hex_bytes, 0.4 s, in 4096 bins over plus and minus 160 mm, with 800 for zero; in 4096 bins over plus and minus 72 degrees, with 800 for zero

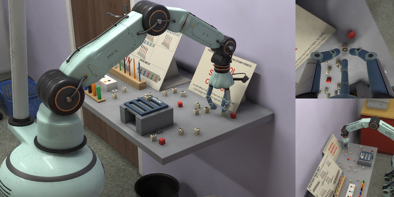R 256 825 1653, 0 100 0, -58 0 -81, 28, tips 0 -22 146, 19 11 147, -19 11 147. Base. Camera 868, -2 43 90, 100 4 0

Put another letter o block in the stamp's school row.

7FD7FE8AD8008007EECD6800800800800800800800800800800800800
